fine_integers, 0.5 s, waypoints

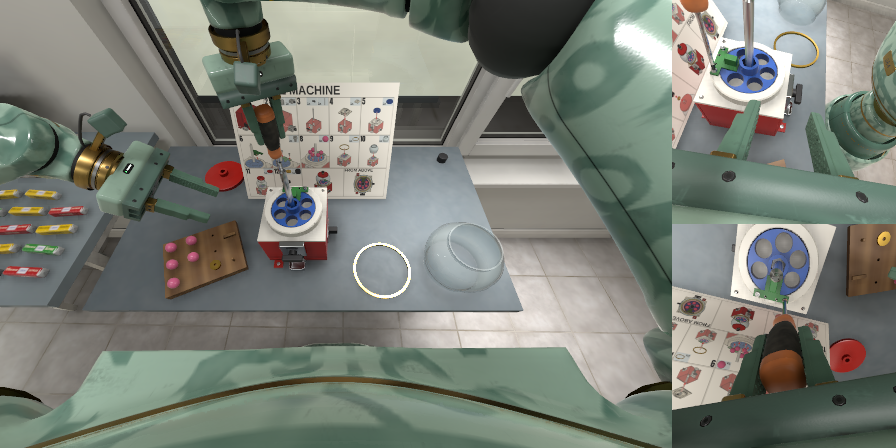R 498 115 295, 0 1 -100, -45 89 1, 29. L 389 226 236, -2 -80 -60, -100 2 0, 46. Base. Head 0 60. Camera 157 0 557, 50 0 -86, -1 -100 0
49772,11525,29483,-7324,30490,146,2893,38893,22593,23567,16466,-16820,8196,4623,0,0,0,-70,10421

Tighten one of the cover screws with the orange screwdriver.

49677,11665,29225,5595,30879,6,1897,38862,22555,23500,16467,-16847,8200,4623,22,-16,0,-69,10420
